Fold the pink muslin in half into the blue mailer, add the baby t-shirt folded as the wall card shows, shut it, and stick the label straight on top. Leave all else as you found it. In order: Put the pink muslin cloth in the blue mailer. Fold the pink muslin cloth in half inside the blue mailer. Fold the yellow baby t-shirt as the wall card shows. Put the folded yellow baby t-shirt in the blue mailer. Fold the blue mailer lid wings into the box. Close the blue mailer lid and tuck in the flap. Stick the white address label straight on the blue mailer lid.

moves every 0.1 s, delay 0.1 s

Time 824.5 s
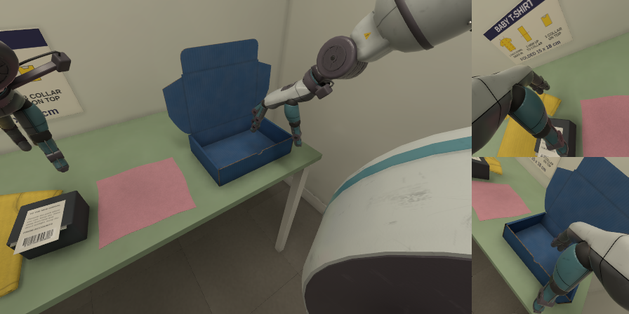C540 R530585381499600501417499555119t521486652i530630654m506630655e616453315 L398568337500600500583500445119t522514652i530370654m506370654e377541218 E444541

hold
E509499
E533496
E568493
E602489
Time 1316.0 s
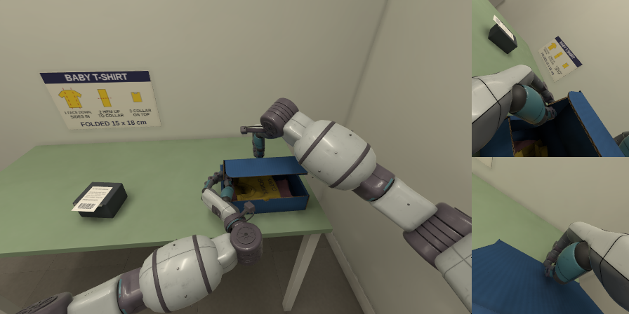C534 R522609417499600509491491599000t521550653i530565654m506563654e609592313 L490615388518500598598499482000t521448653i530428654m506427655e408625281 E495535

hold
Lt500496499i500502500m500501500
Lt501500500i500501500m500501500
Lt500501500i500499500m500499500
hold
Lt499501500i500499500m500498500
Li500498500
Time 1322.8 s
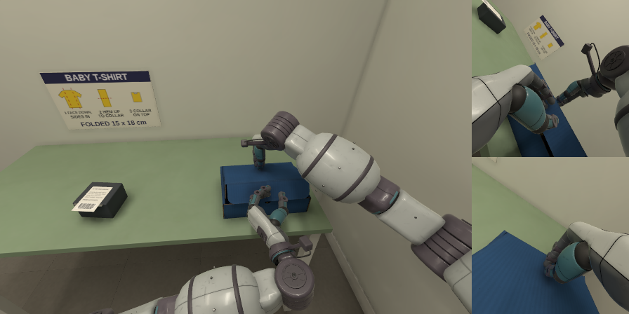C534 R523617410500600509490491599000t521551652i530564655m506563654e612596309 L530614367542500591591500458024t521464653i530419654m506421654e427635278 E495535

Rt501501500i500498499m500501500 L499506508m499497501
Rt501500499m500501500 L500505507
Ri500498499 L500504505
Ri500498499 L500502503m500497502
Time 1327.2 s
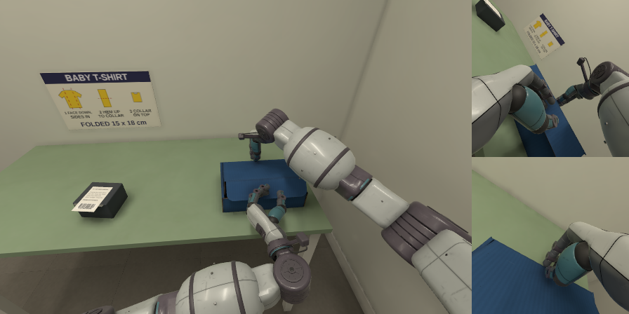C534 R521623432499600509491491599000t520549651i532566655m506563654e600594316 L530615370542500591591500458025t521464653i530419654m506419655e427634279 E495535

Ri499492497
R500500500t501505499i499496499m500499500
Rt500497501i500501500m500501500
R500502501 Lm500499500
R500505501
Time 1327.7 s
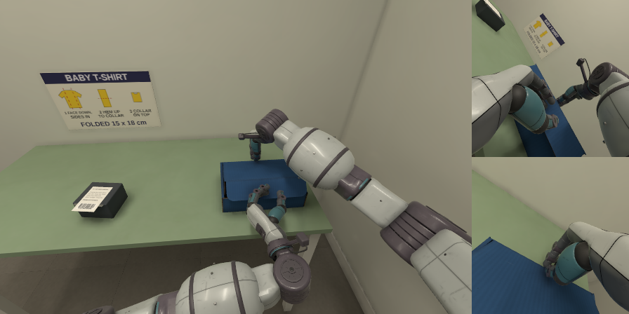C534 R521623432499600509491491599000t520551651i531564655m506563654e599594316 L530615370542500591591500458025t521464653i530419654m506419655e427634279 E495535

R500508500t501502499i499497499m500499500
R500509500t501507498i499494498m500497499
Rt502509497i499492497
hold
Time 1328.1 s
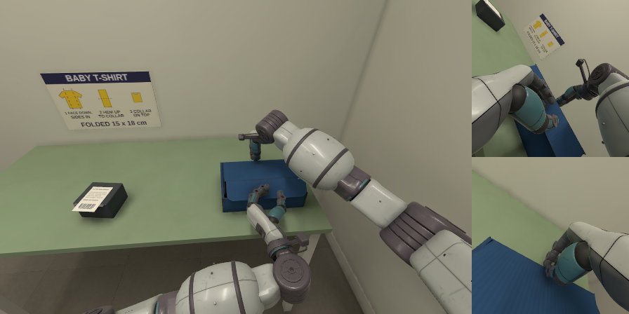C534 R521624433499600509491491599000t520553650i531564655m505563654e599595317 L530615370542500591591500458025t521464653i530419654m506419655e427634279 E495535

R500508501
Rt501506498
R500508500i500494498
Rt501505498
R500509501 Lm499500500
hold
Rt501504498
R500508500
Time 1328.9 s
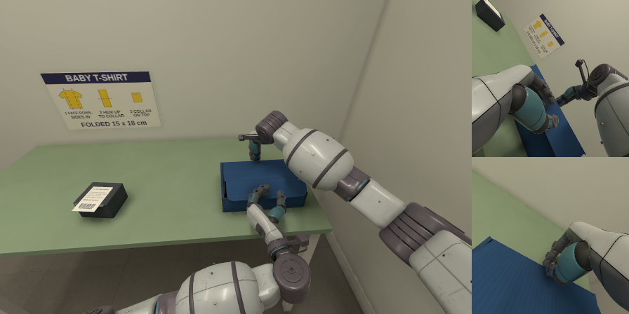C534 R521625433499600509491491599000t520554649i532564655m505563654e599595317 L530615370542500591591500458025t521464653i530419654m505419654e427634279 E495535

Ri499495498
hold
Lm501500500
Rt500503499
R500508501t500503498 L500502502
L501503504
Rt500503498i500496498 L501504505
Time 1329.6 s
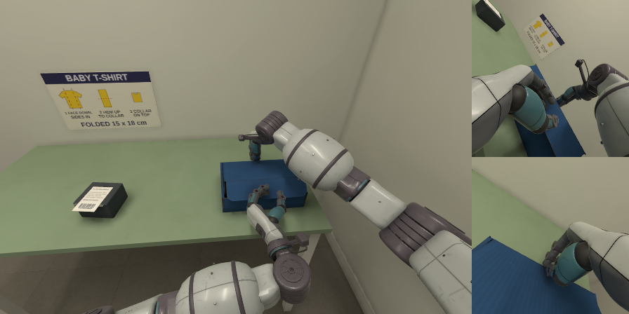C534 R521625433499600509491491599000t520554648i532564654m505562654e599595317 L530615371542500591591500458025t521464653i530419654m506419654e427634279 E495535

R500508500t500503499 L501504506
R500509500t501504499i499495498 L500504506
L500504507m499500501
Rt501505500i498494498 L500504507
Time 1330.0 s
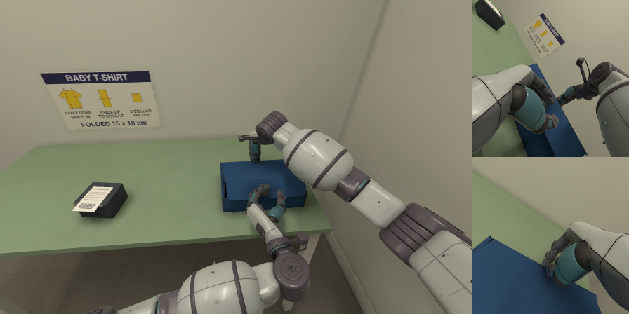C534 R521625433499600509491491599000t520554648i533563654m505562653e599595317 L530617372541500591591500459024t521464653i530419654m506420654e427634279 E495535

Rt502505500m501497499 L500504507
Rt502506500i498493498 L500504508m500499501
Ri498492497 L500504508m500498501
L500504508
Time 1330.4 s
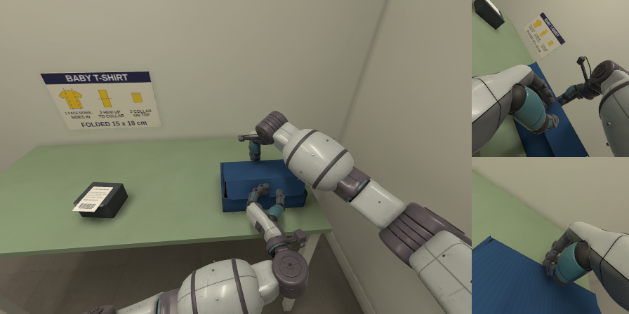C534 R521625433499600509491491599000t520556649i532565655m506563654e599595317 L530618375541500591591500459024t521464653i530419654m506421654e428634280 E495535

L500503506m500497501
Rt502506499i498491496 L500503505
hold
Rt503506499i498490496 L500502504m500496501
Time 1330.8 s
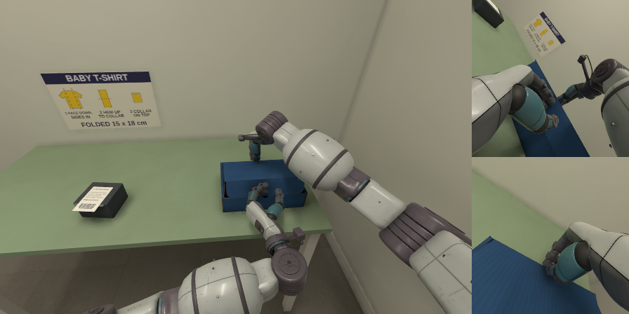C534 R521625433499600509491491599000t520556650i531565655m506563654e599595317 L530618376541500591591500459024t521464653i530419654m506421654e428634280 E495535

hold
Ri499490497
Rt502504498i499490496m500496498 Lm500495501
L500502504
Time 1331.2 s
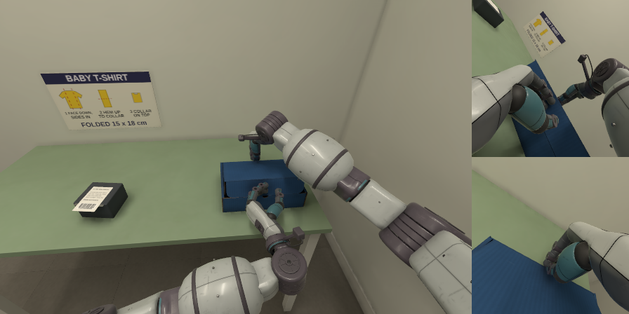C534 R521625433499600509491491599000t520557650i531565655m506564655e599595317 L530618376541500591591500459024t521464653i530419654m506421654e428634280 E495535

Ri499491496m500497498 L500502505
R501509501t502503498i500492497m500497498 L500501505m499495502
Rt502504499 L499501505e498496504
R500509501i499491497 L499501506
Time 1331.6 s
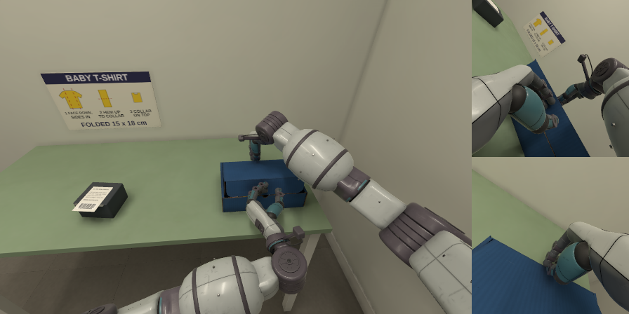C534 R521625433499600509491491599000t520556649i532565655m505563654e599595317 L530618377541500591591500459025t521464653i530419654m506419654e428634281 E495535

R500509501 L499501506
Rt502504499 L500502504499500500500
Ri498491496m501496498
Rt502504499
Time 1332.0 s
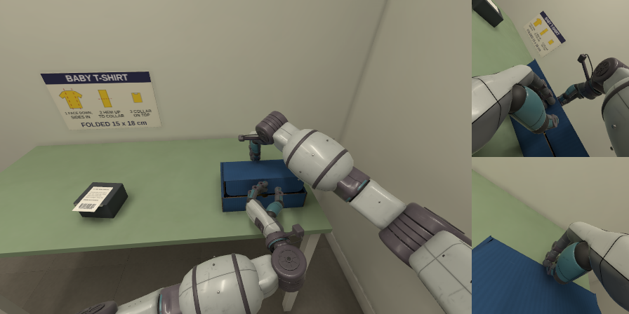C534 R521625433499600509491491599000t520557649i532565655m505564654e599595317 L530618378541500591591499459025t521464653i530419654m505419655e428633281 E495535

Rt503505499i498490496 Lm500496501
Ri498490496
hold
Rt502504499 L500503503
Ri499490497 L499504503
Rt502503499i499491497m500497499 L499505503500501501500m500497501
L500506504
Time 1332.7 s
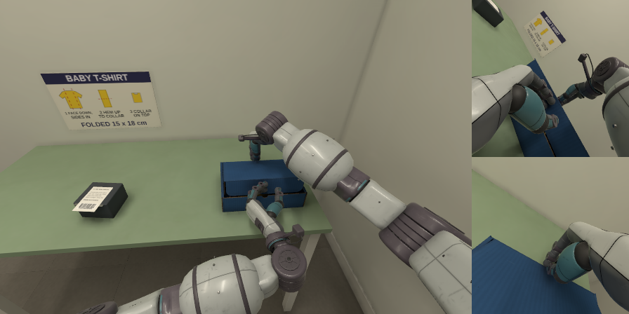C534 R521625433499600509491491599000t520557649i531565655m506564654e599595317 L530619378541500591591500459025t521464653i530419654m506419654e428633281 E495535

Rt502503498i500492496 L500507504
Ri499491496 L500507503
Rt502504499 L500508503
L500507503500501500500
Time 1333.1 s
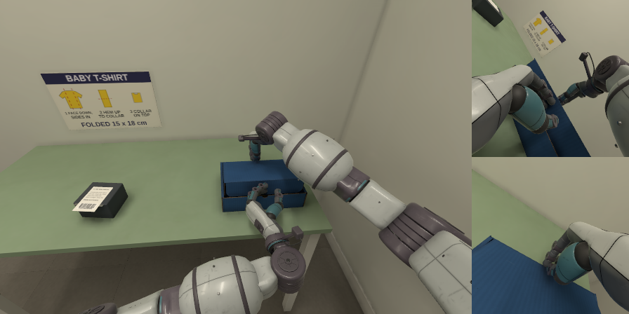C534 R521625433499600509491491599000t520556649i531564654m505564654e599595317 L530621378542500591591500458024t521464653i530421654m506419654e428634280 E495535

R501510500m500496498 L500507504
Rt503505499i498491497 L500506504
Rm501496498 Li500498501
R501510501i498490496 L500504504i499497501
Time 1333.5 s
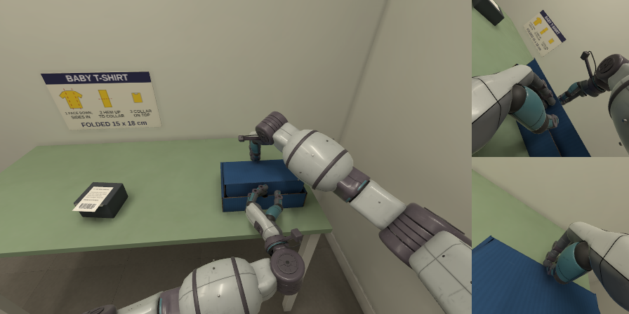C534 R521625433499600509491490599000t520557649i530566655m505564654e599596317 L530622378542500591591501458024t521464653i530421654m506419654e428634280 E495535

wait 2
Ri499489496 Li500496501
hold
L500502502i500495502
L500502498
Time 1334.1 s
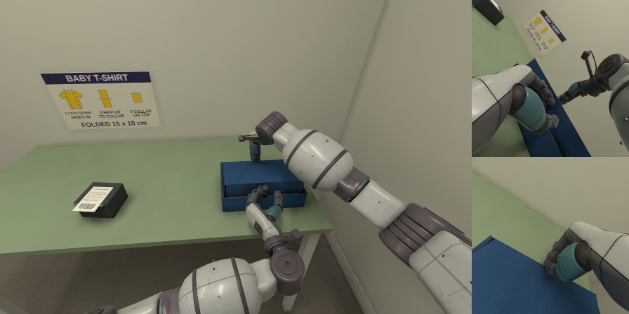C534 R521625433499600509491491599000t520557649i530566655m506564654e599596317 L530622377542500591591501458024t521464653i529421654m506419655e428634280 E495535

L500502494m499498501e498501499
Rt503505499 L500502490500500499500e497502497
L499500486i500500499m500501500e496503495
L496500483i500502499e493503493
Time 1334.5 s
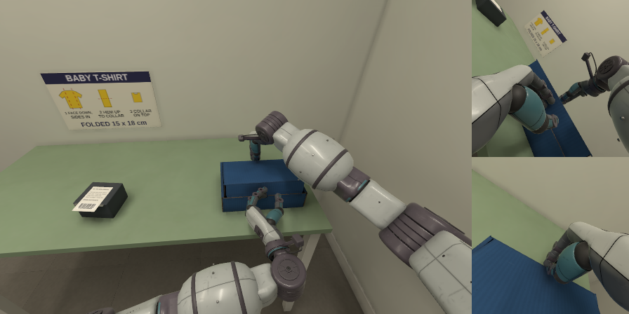C534 R521625433499600509491491599000t519557650i530566655m506564654e599595317 L530622372542500591591500458027t521464653i529417656m505417655e427635278 E495535

L493499483i500503499m501502499
L492499485
R501509500 L492499489
L493500493
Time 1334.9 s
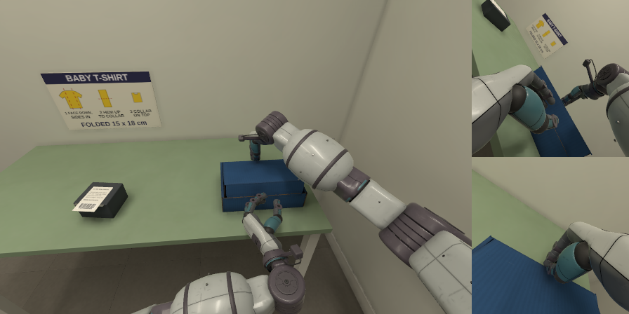C534 R521625433499600509491491599000t520557650i530566655m506564654e599595317 L526621366542500591591500458025t521464653i529419655m506419655e423636275 E495535

L496500496
hold
L500501501
hold
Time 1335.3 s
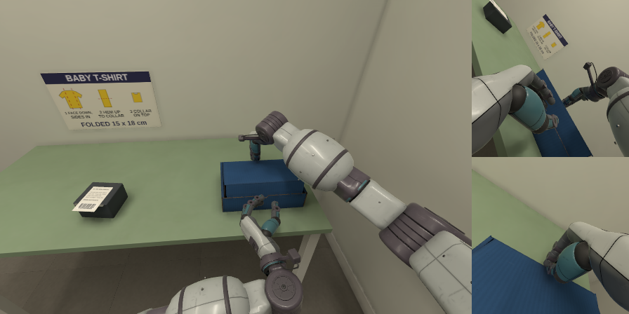C534 R521625433499600509491491599000t520557650i530566655m506564654e599595317 L525621364542500591591500458025t521464653i529420655m506419654e422637274 E495535

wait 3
L500502502
hold
hold
R501500499
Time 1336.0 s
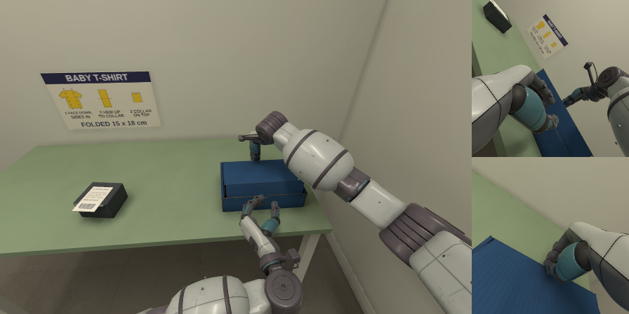C534 R521625433499600509491491599000t520557650i530566655m506564654e599595317 L525621365542500591591500458025t521464653i529420655m506419654e422637274 E495535

R502497496499500499500
R502492491
R502486485
R503483478
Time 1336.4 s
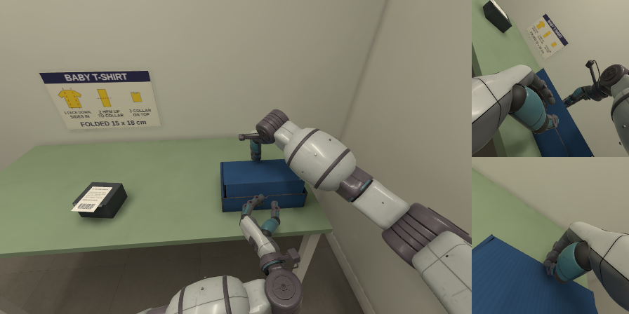C535 R522622429499600509491491599000t519556650i530565655m506564654e601595315 L525622364542500591591500458025t521464653i529420655m506419654e421637273 E495535

R504485471
R503488468499499500500
R504490467e520499489
R503490467t503503500i500491497e519498490
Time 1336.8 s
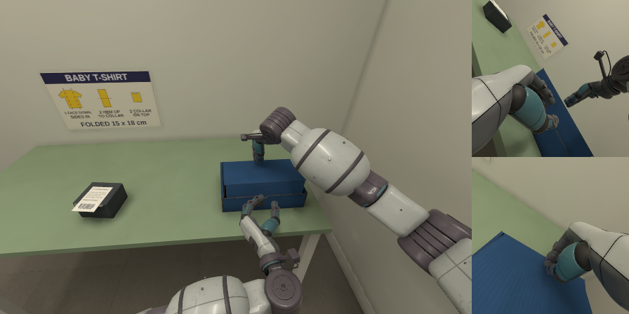C534 R523616416499600509490491599000t519556650i530565655m506564654e609596311 L525622364542500591591500458025t521464653i529420655m506419654e421637273 E495535

R503490467t502495502i500497499m500499500
R503491467t502494501i500498499m499500500
R503492467t501494501i500498499
R503496469
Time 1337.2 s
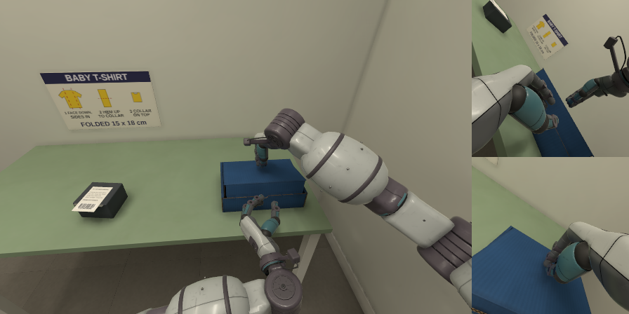C534 R525612403499600509491491599000t519553650i530565655m505564654e616596306 L525622364542500591591500458025t521464653i529420655m506419654e421637273 E495535

R502500473
R502504479m501500500
R501505486e507500495
R500504492t501502499i500497499m501499499
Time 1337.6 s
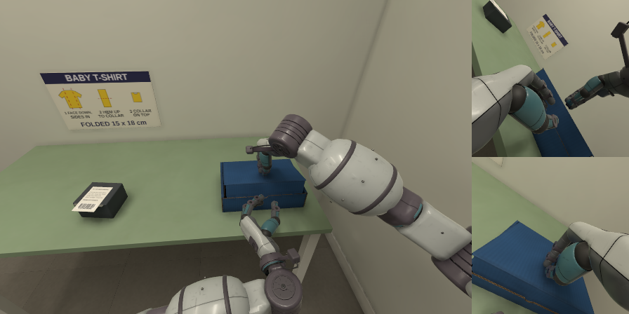C534 R526613394499600509490491599000t520550651i531565655m506564654e621597302 L525622364542500591591500458025t521464653i529420655m506419654e421637273 E495535

Rt501500500i500498500m500499500
hold
hold
hold
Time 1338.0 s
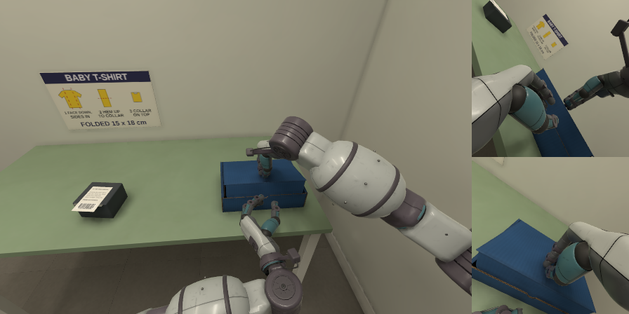C534 R526613393499600508490492599000t520550651i531564655m506563654e621597302 L525621364542500591591500458025t521464653i529420655m506419654e421637273 E495535

R500503500t501501500
R500505499i499499499
R500507499t502503500i499497499
R501508499t502508498i499494497m501497498
R501508499t503511497i499491497m501496498
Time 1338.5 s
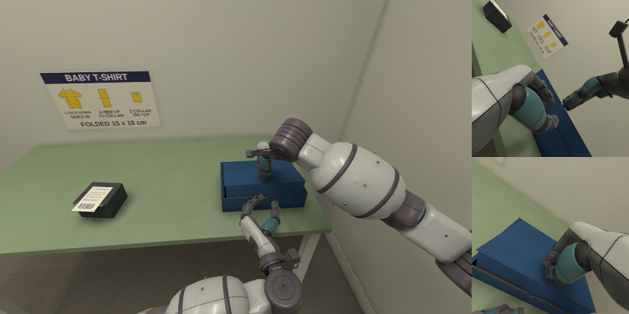C534 R526615393499600508490492599000t520551652i530564655m506563654e621598301 L525621364542500591591500458025t521464653i529420655m506419654e422637273 E495535

R500507499t502508497i500494497m500497498
R500507499t501500500i500499499m499500500
R500507499t501498500
R500508499501501500500i500499500
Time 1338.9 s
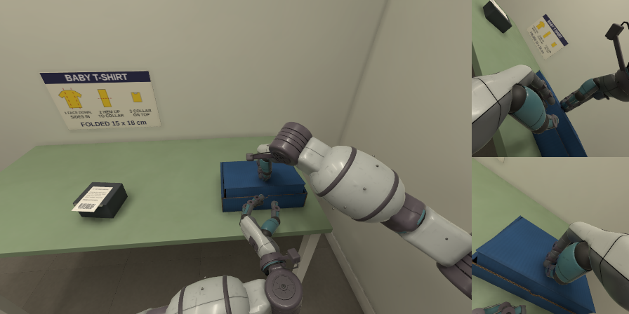C534 R526617392499600508490492599000t520552651i530565655m505563654e622599300 L525621364542500591591500458025t521464653i529420655m506419654e421637273 E495535

R500507499m501500500
R500507499t501504499i500495499m501498499
R500507499t502509497i499492497m501497498
R500507500t502510497
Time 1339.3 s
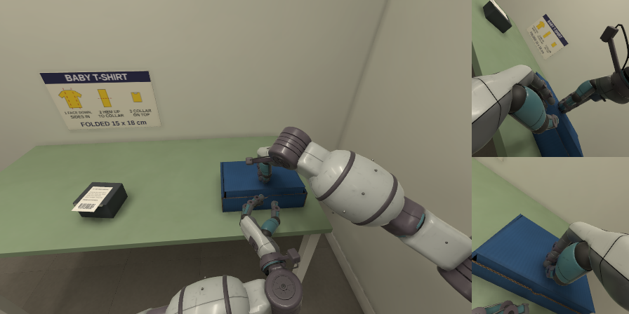C534 R526620392499600509491491599000t520551651i531563655m506563654e622600299 L525621364542500591591500458025t521464653i529420655m506419654e421637273 E495535

R500507500t502507498i500495498m500498499
R500507500t501499501i501500500m500500501
R500507500t501498501i500501500m500501501
R500506500
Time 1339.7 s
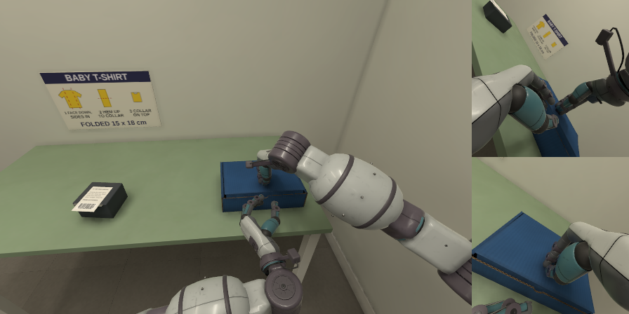C534 R526622392499600509491491599000t520551651i531564655m506563654e622601299 L525621364542500591591500458025t521464653i529420655m506419654e421637273 E495535

R500506499t501500499i499498499m500499499
R500507499t501506498i499494498m500497499
R500507500t502509497i500492497m500496498
R500507500t502509497
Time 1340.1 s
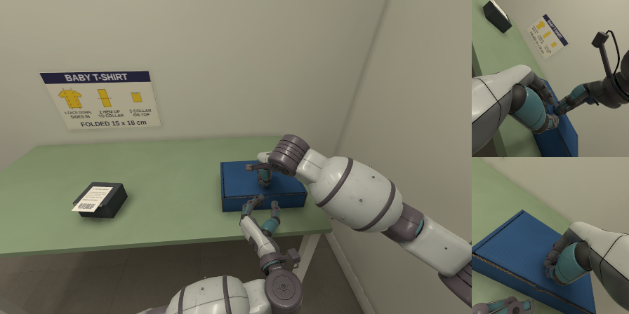C534 R526624391499600509491491599000t520552651i531564655m506563654e622602298 L525621364542500591591500458025t521464653i529420655m506419654e421637273 E495535

R500506500t501502499i500497499m500499499
R500507500t500497500i499501500m500501500
R500506500t501500500i499499500
R501506500t502506498i499496498m500498499
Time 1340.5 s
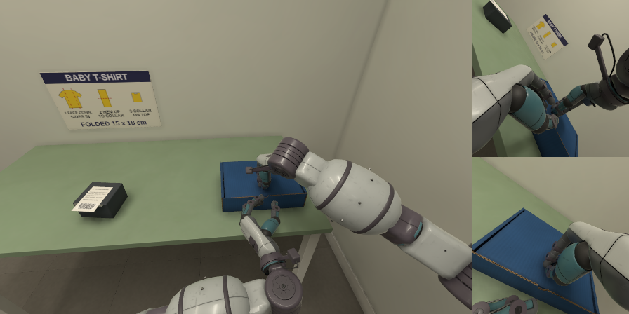C534 R526626392499600509491491599000t520551651i531563654m506563654e622603297 L525621365542500591591500458025t521464653i529420655m506419654e422637274 E495535

Rt502510497i499493497m500497498
hold
Ri499492497
R501505500t503509498 L499500500t500502500i500498500m500499500
R501503500t503510498i498492497 L494499497500500502500t500503500m500498500
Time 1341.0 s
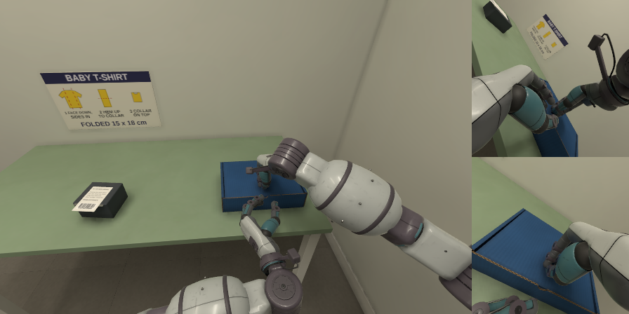C534 R526626392499600509491491599000t520553651i531563654m506562653e622603297 L525621364542500591591500458025t521465653i529419655m506419654e421637273 E495535

R501500501 L486498493500499504500
R501495501499500499500e501493504 L476497488501499506500e475495494
R501490502 L469496484501499507500i500499500e467492492
R500485502 L462495482502499508500t501500500e460490489
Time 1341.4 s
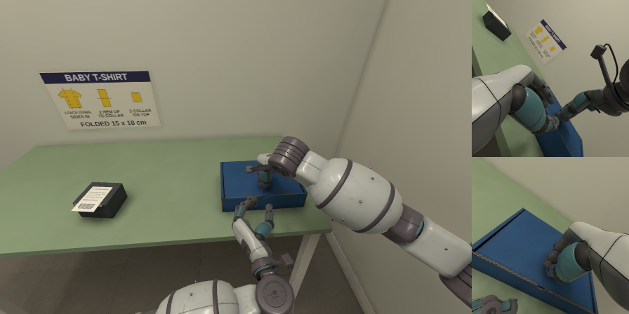C535 R526624391499600508491492599000t519553651i530564655m505563653e622601298 L516620359541503591591507459030t521467653i529417655m506417655e412635270 E495535

R500486501500499499500i500490496 L458496482502499510500e457488487
R501486501500498499500 L456497485502499512500e455485487
R502487503499498500500 L456497489502499513500e455481487
R503489504499498500500 L455497491503498515500e455478487
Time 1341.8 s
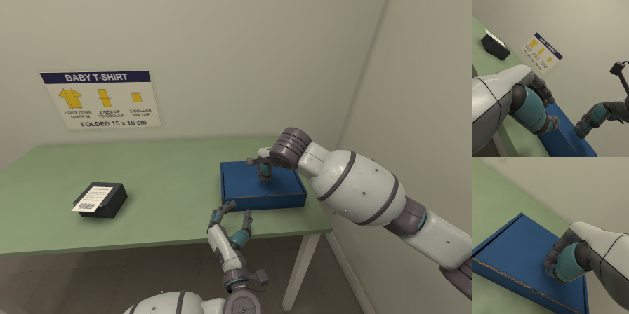C534 R527618392500600508489492599000t520554651i531564655m505563653e623598300 L498619353539507592589523461030t521467653i529417655m506417655e393629265 E495535

R504489505500497500500 L454497492503498516500e455476486
R505490505500497500500t502502499i499495498m501499500 L453498492503498516500e456475484
R507490506500497500500t502497501i499498500m500500501 L453498493503498516500e457473483
R508491507500497500500i500499499 L453499493503498517500e458470481
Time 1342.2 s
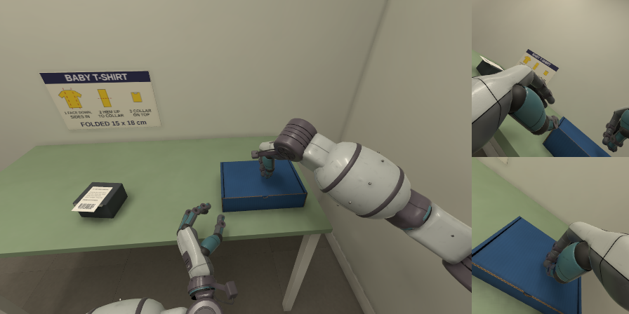C534 R529614394500600508485492599000t520552652i530565655m506563654e624596301 L479618349534512593582545464030t521467653i529417655m506417655e375618258 E495535

R509492508500497500500t501498500i500498499 L453499493503498517500e460469479
R509491509500497500500 L453498494503498516500e462468478
R510492509500497500500 L453499494502498516500e464468477
R510493509500497500500 L453499494502498516500e466467476
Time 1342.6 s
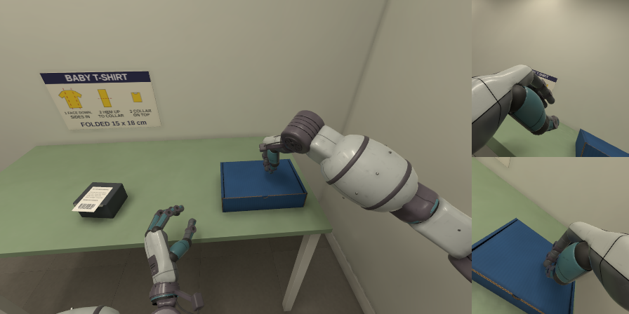C534 R532610398500600508481492598000t520550652i530564654m505563654e626593301 L459618346528517595569565468030t521467653i529417655m506417655e359605249 E495535

R510494509500497500500i500499500 L453500494503498516500e469466475
R510494510500497501500 L453499496503498516500e472466474
R511495510500497500500 L452500497503498516500e474466474
R511496509500496500500t501501500 L452501496502498515500e476467474
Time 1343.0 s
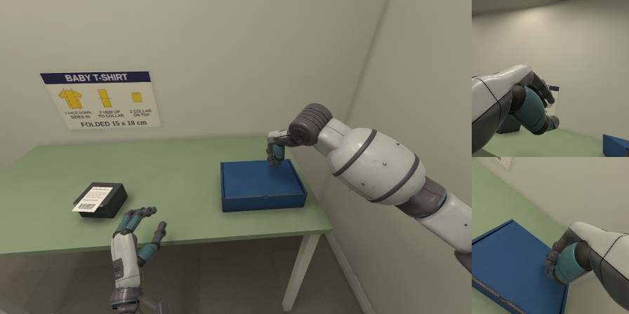C534 R536608402499600507476493597000t520550652i531564655m505563654e627591301 L439618344521519596553580473030t521467653i529417655m506417655e346591238 E495535

R512495510500496500500 L452502497502498515500e479468474
R512495511500496500500 L452503498502499515500e482469475
R513494512501496500500 L451503499503499515500
R513497512500496500500i499498499 L451505499502498515500
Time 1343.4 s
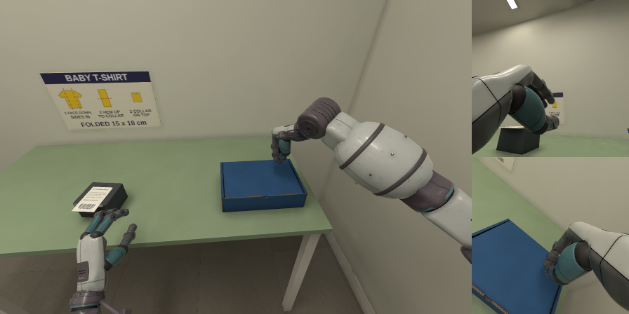C534 R541606407499600508470492595000t520550652i531564655m505563654e629588301 L418619343515520597535591476030t521467653i529417655m506417655e339578227 E495535

R514496512500497500500 L452505500502498514500
R515497513500497500500 L454506500502498514500
R515498513500496500500 L455508501503498515500
R515499514500496500500 L456509503502498514500
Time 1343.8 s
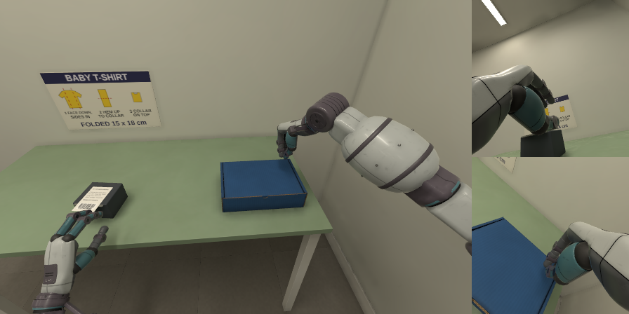C534 R547605412498600507465493594000t520550652i530564654m505563654e630586301 L398621343508519598515597480030t521467653i529417655m506417655e335569220 E495535

R516500514500496500500 L458510506502499512500
R515500514500495501500 L462513510501499509500e499495501
R514500513500495501500 L468516514501499506500
R511500511500496500500 L476514515500499504500
